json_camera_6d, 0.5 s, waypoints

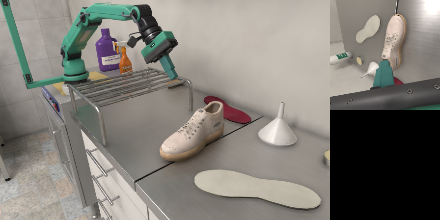R 24 -108 726, 45 89 -6, -66 38 64, 0. Camera 426, -5 -91 -42
{"arm": {"position": [0.024, -0.108, 0.726], "rotation": [-0.598, 0.247, -0.763, -0.664, 0.381, 0.643], "gripper": 0.000}}

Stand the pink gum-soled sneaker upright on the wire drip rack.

{"arm": {"position": [0.033, -0.075, 0.693], "rotation": [-0.195, -0.110, -0.975, -0.839, 0.534, 0.107], "gripper": 0.000}}
